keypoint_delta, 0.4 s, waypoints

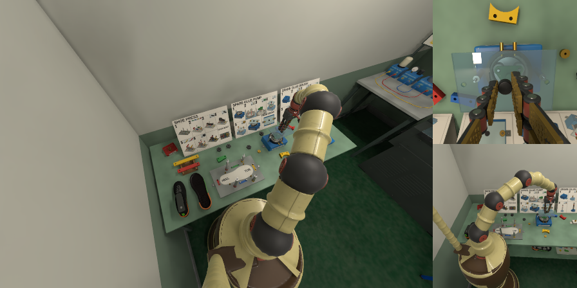R 487 820 675, 1 100 0, -92 1 -40, 20. Base. Camera 1014, 0 84 55, 100 0 0

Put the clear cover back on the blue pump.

R491525504494501498504501502 B500500500
